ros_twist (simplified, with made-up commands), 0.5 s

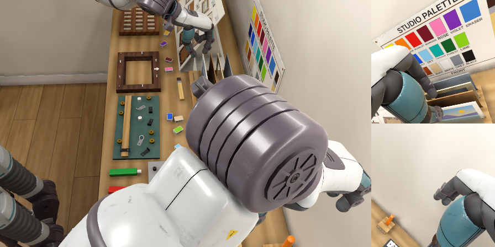R 517 -570 541, 0 0 -100, 100 0 0, 119, tips 21 -14 152, 30 130 154, 6 130 155. L 685 153 214, 12 -2 -99, -99 -4 -12, 8, tips 21 -37 153, 24 -76 155, 8 -54 93. Base. Camera 285 -734 988, 25 60 -76, 94 -34 4

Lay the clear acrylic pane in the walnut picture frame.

right_twist: {linear: {x: 0.000, y: 0.000, z: 0.000}, angular: {x: 0.00, y: 0.00, z: 0.00}}
right_gripper: {position: 0.119}
right_thumb: {thumb_x: 0.000, thumb_y: 0.000, thumb_z: 0.000}
right_index: {index_x: 0.000, index_y: 0.000, index_z: 0.000}
right_middle: {middle_x: 0.000, middle_y: 0.000, middle_z: 0.000}
left_twist: {linear: {x: 0.015, y: 0.034, z: -0.064}, angular: {x: -0.01, y: -0.03, z: -0.01}}
left_gripper: {position: 0.000}
left_thumb: {thumb_x: 0.004, thumb_y: -0.040, thumb_z: -0.015}
left_index: {index_x: 0.008, index_y: 0.044, index_z: -0.017}
left_middle: {middle_x: 0.000, middle_y: 0.000, middle_z: -0.007}
cmd_vel: {linear: {x: 0.000, y: 0.000}, angular: {z: 0.000}}
